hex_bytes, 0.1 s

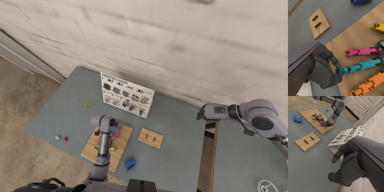R 328 545 96, 0 100 0, -98 0 20, 13, tips 15 27 124, 22 66 125, 5 44 74, -11 40 66, -27 38 59. L -220 792 77, -26 95 15, -92 -30 26, 4, tips 14 -33 124, 22 -60 125, 5 -45 63, -12 -42 56, -28 -40 51. Base. Camera 843, 0 92 39, 100 0 0

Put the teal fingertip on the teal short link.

800800800800800800DBC800800800800800800800800800800800800800800800800800800800800800FFF800800800800800800800800800800800800800800800800800800
